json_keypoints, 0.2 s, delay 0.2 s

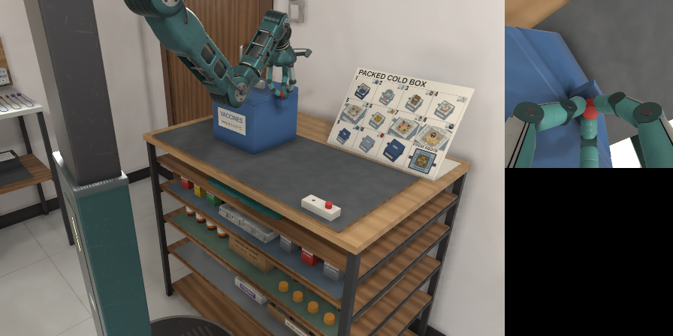R 562 163 1081, 5 -1 -100, -78 -62 -3, 10, tips 0 -12 151, 13 7 151, -11 7 151. Base. Camera -265 -881 1438, 50 75 -44, 83 -56 0
{"arm": {"points": [555.9, 163.9, 1200.6, 573.4, 172.4, 1081.2, 549.9, 153.7, 1080.2], "thumb": [0.0, -12.1, 150.7], "index": [12.7, 7.3, 151.3], "middle": [-11.4, 6.6, 151.0]}, "base": [0.0, 0.0, 0.000]}

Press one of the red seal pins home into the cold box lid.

{"arm": {"points": [556.8, 163.4, 1186.9, 582.7, 178.7, 1067.8, 541.6, 146.0, 1066.3], "thumb": [0.0, 17.6, 129.6], "index": [-24.8, -12.7, 118.8], "middle": [25.6, -11.4, 119.0]}}
